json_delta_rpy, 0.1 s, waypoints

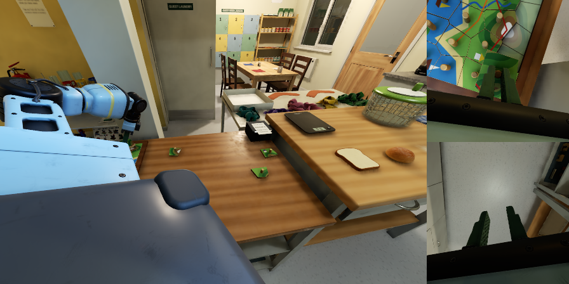R 385 -366 241, 0 0 -100, 0 100 0, 30. L 124 786 88, -47 15 -87, 29 96 1, 11. Base. Head 56 38. Camera 166 71 514, 45 65 -61, 83 -56 0

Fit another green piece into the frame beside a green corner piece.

{"right": {"position": {"x": 0.4, "y": 1.0, "z": 0.3}, "rotation": {"roll": 0.0, "pitch": 0.1, "yaw": 0.0}}, "left": {"position": {"x": -22.0, "y": 25.9, "z": -18.0}, "rotation": {"roll": 0.0, "pitch": 0.0, "yaw": -10.5}, "grip": 0.00}, "base": {"forward": -0.2, "left": -0.2, "turn_left": 0.0}, "head": {"pan": -0.9, "tilt": 0.2}}
